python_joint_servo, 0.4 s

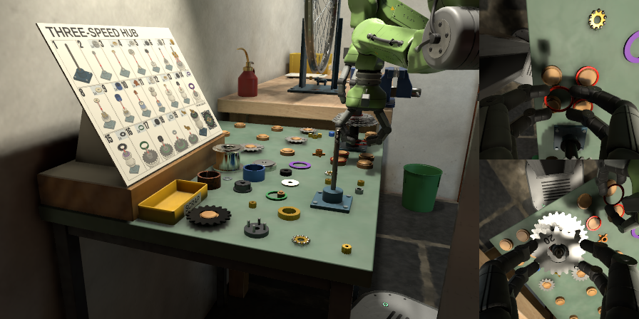R joints -48 -37 51 102 111 158 75, 255 0 946, 0 0 -100, 8 100 0, 61, tips 19 -38 146, 18 38 146, -18 38 146, -18 -40 146. L joints -39 -47 13 130 140 118 21, 174 122 851, 0 0 -100, 93 38 0, 24, tips 18 20 131, 18 -20 130, -18 -17 130, -18 18 131. Torso joints 796. Base. Camera -244 1046 1111, 64 -71 -30, -74 -67 1
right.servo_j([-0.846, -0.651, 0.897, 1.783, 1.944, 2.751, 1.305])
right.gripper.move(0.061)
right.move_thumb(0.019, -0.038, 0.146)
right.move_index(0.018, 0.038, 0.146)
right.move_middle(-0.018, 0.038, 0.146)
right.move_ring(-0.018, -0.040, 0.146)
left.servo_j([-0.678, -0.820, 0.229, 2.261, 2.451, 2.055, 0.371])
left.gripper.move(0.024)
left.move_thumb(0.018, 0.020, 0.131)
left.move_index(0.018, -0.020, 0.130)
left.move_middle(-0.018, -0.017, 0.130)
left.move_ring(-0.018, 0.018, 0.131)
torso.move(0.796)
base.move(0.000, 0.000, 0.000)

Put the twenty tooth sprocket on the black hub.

right.servo_j([-0.844, -0.640, 0.887, 1.781, 1.947, 2.748, 1.314])
right.gripper.move(0.046)
right.move_thumb(0.019, -0.026, 0.144)
right.move_index(0.018, 0.019, 0.143)
right.move_middle(-0.018, 0.019, 0.142)
right.move_ring(-0.018, -0.017, 0.142)
left.gripper.move(0.009)
left.move_thumb(0.018, 0.016, 0.129)
left.move_index(0.018, -0.015, 0.128)
left.move_middle(-0.018, -0.012, 0.128)
left.move_ring(-0.018, 0.014, 0.129)
